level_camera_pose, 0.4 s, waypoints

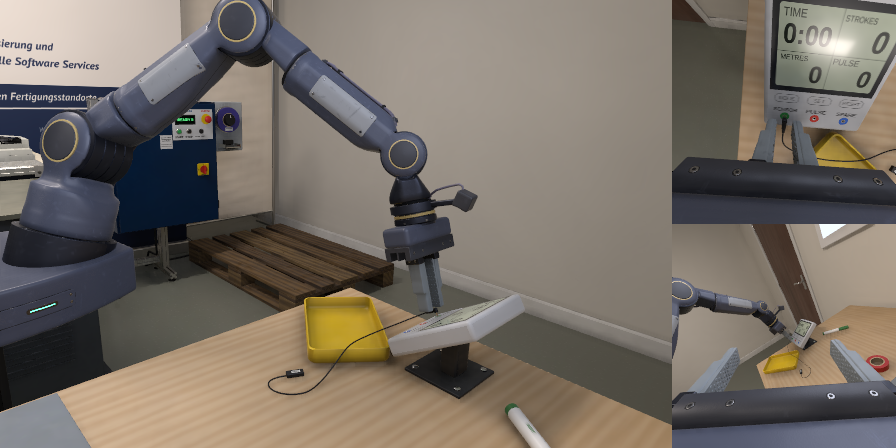R -327 62 407, 92 7 38, 33 34 -88, 110. L 153 301 671, 21 95 -22, -72 0 -69, 18. Camera 374, 1 26 96, 100 -3 0
R418516352592507538533534412110 L538575418521595478428500431018

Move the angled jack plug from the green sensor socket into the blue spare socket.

L539576417521595478428500431000
